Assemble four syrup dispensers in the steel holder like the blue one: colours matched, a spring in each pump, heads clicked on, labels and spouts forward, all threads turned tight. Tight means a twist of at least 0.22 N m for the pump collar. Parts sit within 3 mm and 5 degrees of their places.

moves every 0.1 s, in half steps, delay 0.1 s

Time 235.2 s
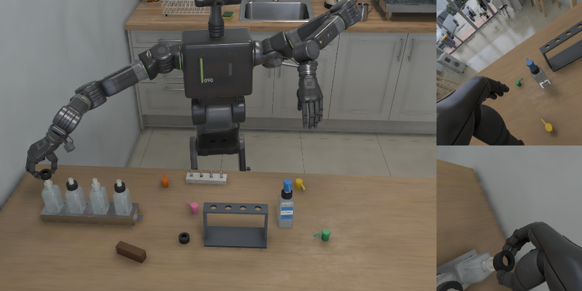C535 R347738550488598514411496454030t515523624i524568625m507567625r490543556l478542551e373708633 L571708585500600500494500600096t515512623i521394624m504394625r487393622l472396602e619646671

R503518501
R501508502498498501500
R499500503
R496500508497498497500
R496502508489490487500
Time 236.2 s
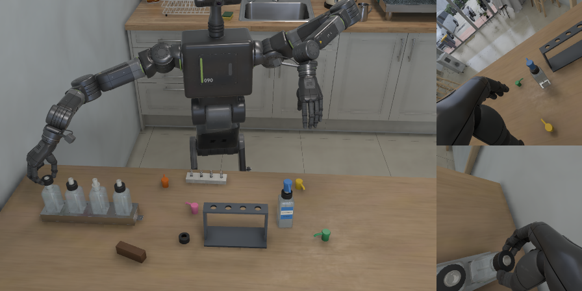C535 R347744551500600501432501427030t516522624i524568625m507567625r490543556l478542551e365707647 L571708586500600500494500600096t515512623i521394624m504394625r487393622l472396602e619646671

R501502497497408499500
R502502499498410501500
R504502499500412500500
R502504499500410500500
R502506499500412500500
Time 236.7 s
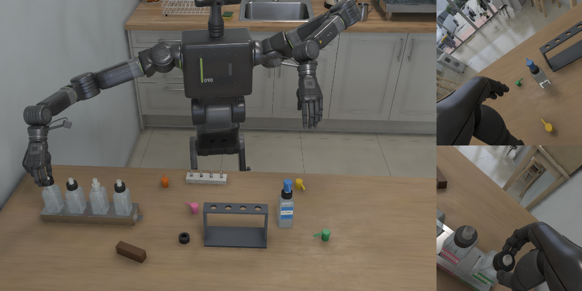C535 R347745551501600501506501400030t516522624i524567625m507567625r490543556l478542551e365707647 L571708586500600500494500600096t515512623i521394624m504394625r487393622l472396602e619646671

R504508499500426500500
R506508500500444500500
R504504501501468502500
R503498503501490502500
hold
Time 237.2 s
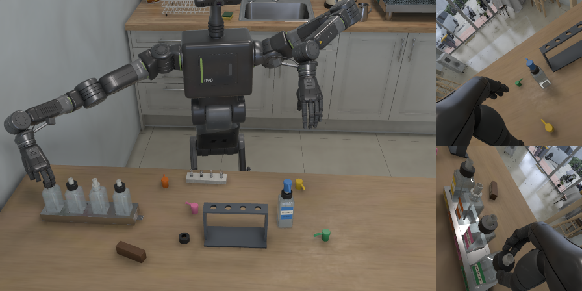C535 R348747550501600501560500420030t516522624i524568625m507567625r490543556l478542551e375703628 L571708585500600500494500600096t515512623i521394624m504394625r487393622l472396602e619646671

hold
hold
hold
R500496500500504500500
R500496500500524500500
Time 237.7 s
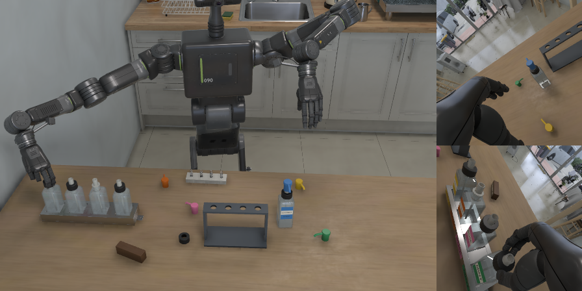C535 R347747550501600501560500420030t516522624i524568625m507567625r490543556l478542551e375703628 L571708585500600500494500600096t515512623i521394624m504394625r487393622l472396602e619646671

R501496502501544502500
R499496504501554502500e460522578
R501496504500558500500
R503496503499570498500
R504496501498580501500
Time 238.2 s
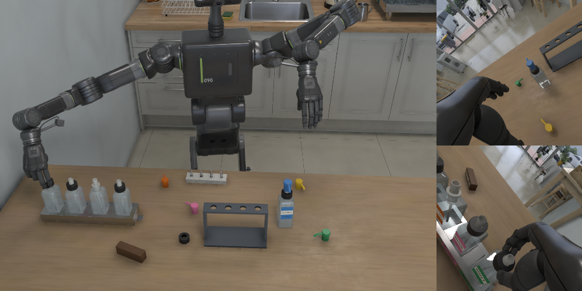C535 R347747550500600502527501404030t515522624i524567625m507567625r490543556l478542551e368708642 L571708586500600500494500600096t515512623i521394624m504394625r487393622l472396602e619646671

R503496501498584501500
R503498501500588500500
R503498501499590498500
R503498501500598500500
R502498499500606500500
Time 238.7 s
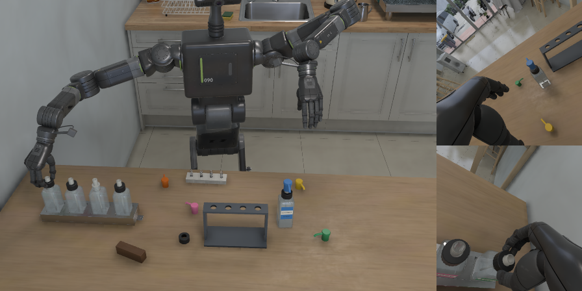C535 R347747551501600500453501412030t515522624i524567625m507567625r490543556l478542551e364706651 L571708586500600500494500600096t515512623i521394624m504394625r487393622l472396602e619646671

R502498499500608500500
R503498501500608500500
R505498502502610499500
R505498502502608499500
R504498501502598499500
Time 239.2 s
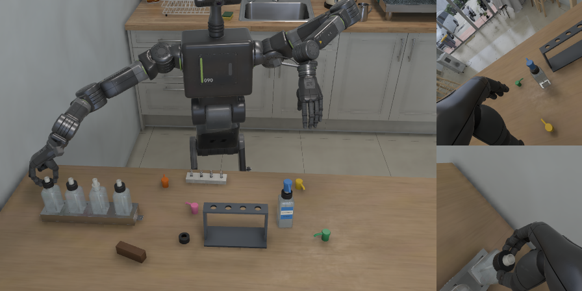C535 R347747551501600498400501490030t515522624i524567625m507567625r490543556l478542551e374712633 L571708585500600500494500600096t515512623i521394624m504394625r487393622l472396602e619646671

R504498501502588499500
R505498502502566499500
R506496504502534499500
hold
R501498504500502500500
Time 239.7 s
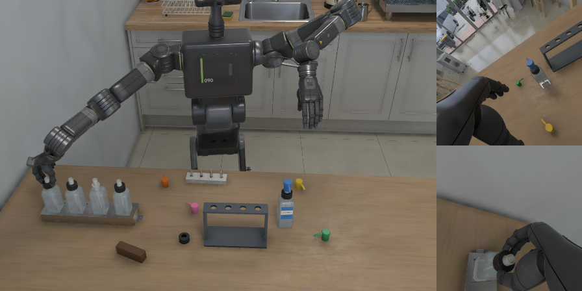C535 R347747551500600499416500554030t515522624i524567625m507567625r490543556l478542551e390707614 L571708585500600500494500600096t515512623i521394624m504394625r487393622l472396602e619646671

hold
R503498501
hold
Rt501514497i499494499m499494498
Rt500505499i500498499m500498499
R503498503500494500500t500499500i500501500m500501500
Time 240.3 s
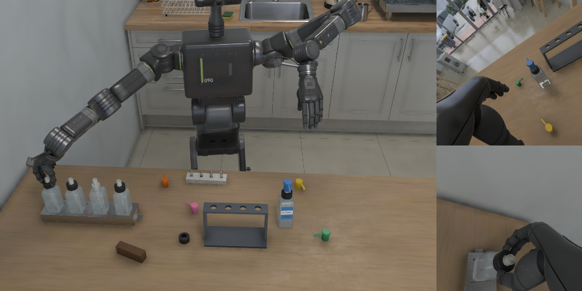C535 R347747551500600499416500554030t515522624i524568625m506568625r490543556l478542551e391707613 L571708585500600500494500600096t515512623i521394624m504394625r487393622l472396602e619646671

R501498502500468500500i500501500
R499498503500436500500t500498500i500502500m500502500e437528566
R497498503500416500500t500498500i500502500m500502500
R499498504499400498500t500496500i500504500m500504500
R501496502499390498500t500497500m500504500
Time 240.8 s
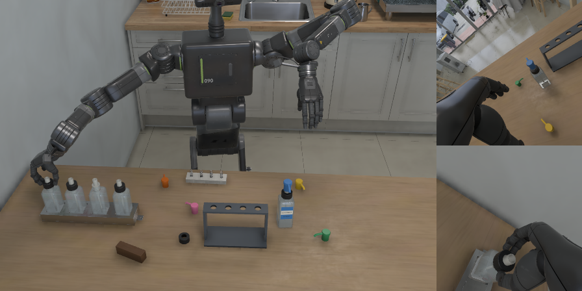C535 R347748551500600499400500509036t515520624i524571625m506570625r490543556l478542551e380712625 L571708585500600500494500600096t515512623i521394624m504394625r487393622l472396602e619646671

R500496500500386500500t500499500i500503500m500504500r500498503l500498503
R502496499500388500500t500501500r500497504l500499503
R502494499499390498500r500498506l501498506
R501494497499392498500l500499504e472464553
R499496498497402499500l500500503
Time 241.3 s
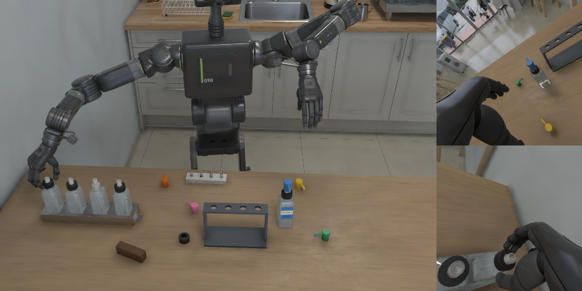C535 R348748551500600501441501419041t515518624i524574625m507574625r490540561l478540555e366709648 L571708586500600500494500600096t515512623i521394624m504394625r487393622l472396602e619646671

R499496498497412499500r500500502l500500502
R499496498497414499500r500500502
R499496498497414499500r500500502
R500498500500416500500r500500502l501500501
R504498499500440500500
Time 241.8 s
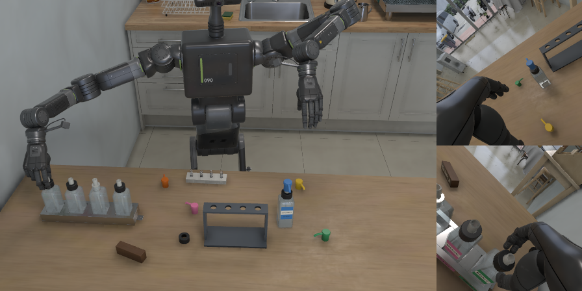C535 R347747551500600501526500403041t515519624i524574625m507575625r490540565l478540558e367708643 L571708586500600500494500600096t515512623i521394624m504394625r487393622l472396602e619646671

R506496500498474501500
Rl500499501
hold
R501498502
hold
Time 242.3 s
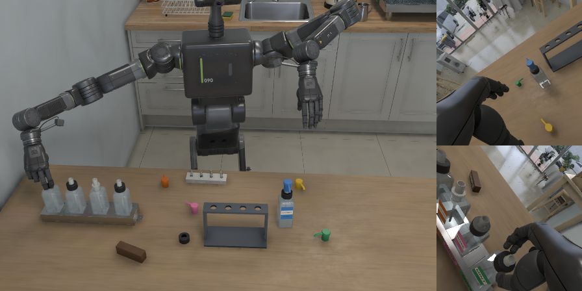C535 R347747550500600500537500407041t515519624i524574625m507575625r490540566l479539560e369708641 L571708586500600500494500600096t515512623i521394624m504394625r487393622l472396602e619646671

Rt500504500i500495500m500495500
Rt500505500
R503496501500502500500t500505500i500495500m500495500
Rt500504500i500495500m500495500
R501498502500502500500t500499500i500495500m500499500
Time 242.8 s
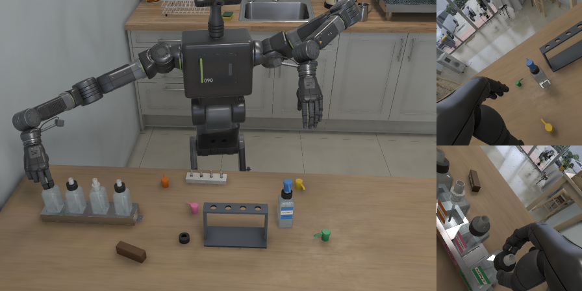C535 R347747550500600500536500407032t515522624i524569625m507570626r490540566l479539560e369708641 L571708585500600500494500600096t515512623i521394624m504394625r487393622l472396602e619646671

Rt500501500i499499500m500499500
R501498502501516502500t500509498i499498499m500496498r500500499l500500499
R501498502501548502500t501515497i499496499m500494498r500500497l501500497
R501498502500574500500t501512498m500495498
R503498501500584500500t502512498i499495499m499494498r500500497l501501497
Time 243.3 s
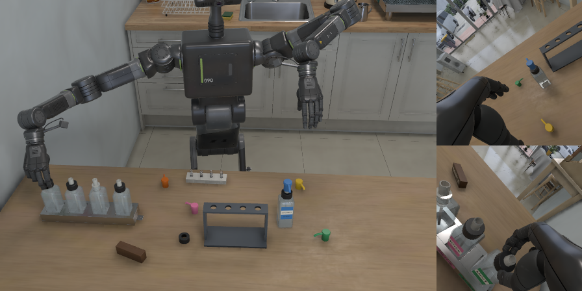C535 R347747550500600500514501401030t515523624i524568625m507569625r490540564l479539558e366708645 L571708585500600500494500600096t515512623i521394624m504394625r487393622l472396602e619646671

R503498501500586500500r500500497l501500497
R503498501500586500500t502514497i499494498m499492498l500500498
R503498501500592500500t502516496i499493498m500492497r500500497l500500498
R502500499500598500500t502517496i499492498m500491497l500500498
R500500500500606500500r500501497l500501498
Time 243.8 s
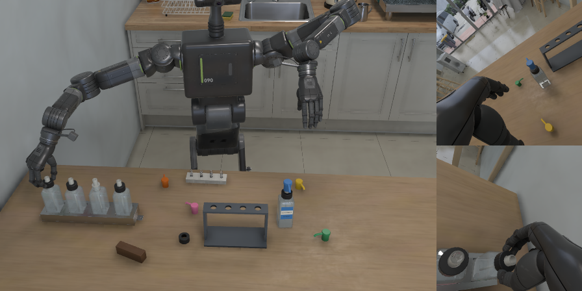C535 R347748551500600500438500421029t515524624i524567625m506569625r490540560l479539554e364707650 L571708586500600500494500600096t515512623i521394624m504394625r487393622l472396602e619646671

R501498502500612500500l500501498
R503498501501614502500
R503500501503614501500r499501499l500501499
R504500501502602499500
R505500502502590499500
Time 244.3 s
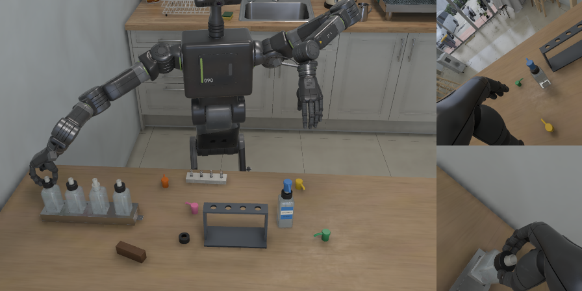C535 R347748551500600499402500518029t515524624i524567625m506569625r490541557l478541552e381712624 L571708585500600500494500600096t515512623i521394624m504394625r487393622l472396602e619646671

R503498503502578499500r500501499l500501499
R504498505501550502500
R504498505501518502500
R501498504
hold
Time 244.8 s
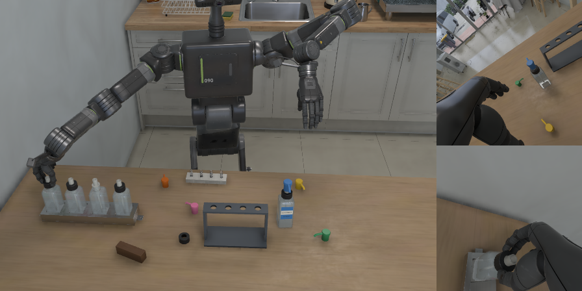C535 R347747551500600500415500553029t515524624i524567625m506569625r490542556l478542551e391707613 L571708585500600500494500600096t515512623i521394624m504394625r487393622l472396602e619646671

hold
Rt502514497i499494499m500493498r500501500
R503500501500494500500t501505499i500498499m500497499
R501500502500468500500t500499500i500501500m500501500r500499500e464516535
R499498503500440500500i500501500m500501500r500499500
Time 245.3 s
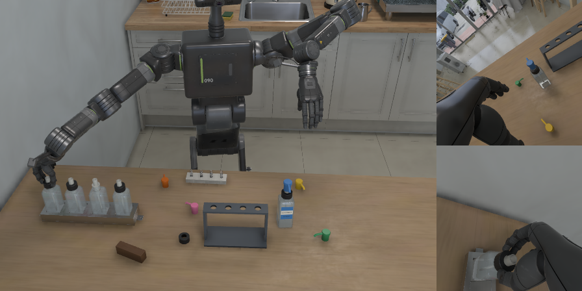C535 R348748551500600500413500549030t515523624i524568625m506569625r490543556l478542551e390708614 L571708585500600500494500600096t515512623i521394624m504394625r487393622l472396602e619646671

R498498505499422498500t499498500i500502500m500502500
R499498503499406498500t499498500i500502500m500502500
R500496500500394500500t499496500i500504500m500504500
R502496499500388500500
R503496501499388498500t500498500i500503500r500500503l500499503
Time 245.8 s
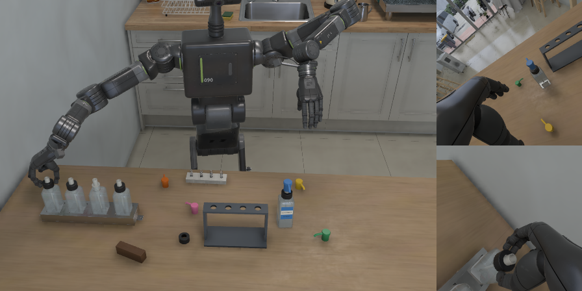C535 R347748551500600501404500470038t515519624i524572625m506573625r490542556l478542551e374712634 L571708586500600500494500600096t515512623i521394624m504394625r487393622l472396602e619646671

R502496499499390498500m500501500r500499504e456466578
R501494497497392499500t500501500r500497505l501498506
R499494498497402497500r500499506l500499503
R499494498497410497500l500500503
R499496498497414499500r500501503l500500502
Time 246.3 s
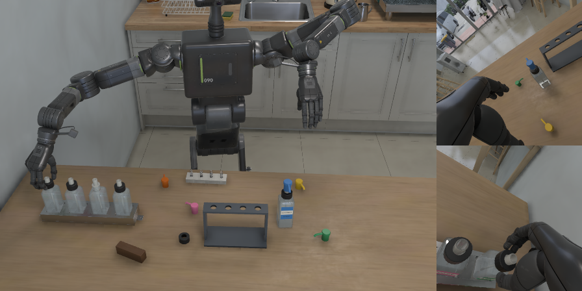C535 R347748551500600501478501403040t515519624i524574625m506575625r490540564l478540556e364706651 L571708586500600500494500600096t515512623i521394624m504394625r487393622l472396602e619646671

R501498497500414500500r500500502
R500496500500414500500
R504496499497442499500l501500501
R504498499498474501500
R503498501
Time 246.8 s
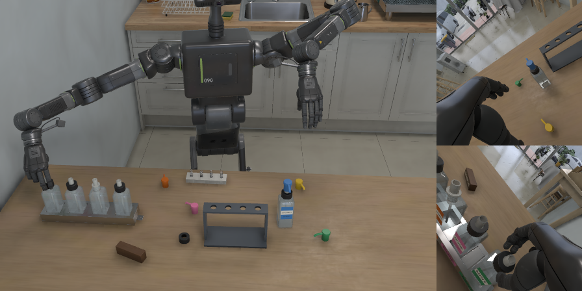C535 R347748550500600500535500406040t515519624i524574625m506575625r490540566l479540559e368708641 L571708585500600500494500600096t515512623i521394624m504394625r487393622l472396602e619646671

Rl500499501
Rt500502500i500498500m500498500
R501498502500502500500t500505500i500495500m500495500
Rt500505500m500495500
R503496501500502500500t500505500i500495500m500495500
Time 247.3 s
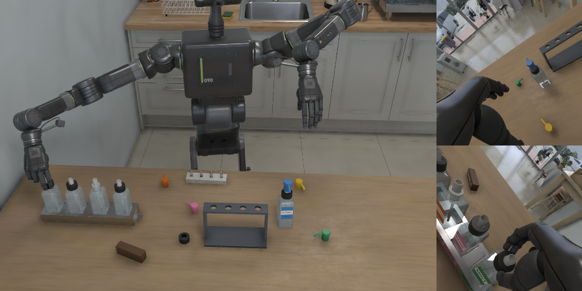C535 R347748550500600500534500406034t515522624i524571625m506571625r490540566l479539559e368708641 L571708586500600500494500600096t515512623i521394624m504394625r487393622l472396602e619646671

R503496501500502500500t500499500i500497500m500495500
R503498501500502500500t500503499i499498499m500498499
R503498501500504500500t501510498i499496499m500497498r500500499l500500499
R501496502500530500500t502518496i499494499m500495498r500500497l501500497e483488530
R501496502501562502500t502519495i499492498m500493497
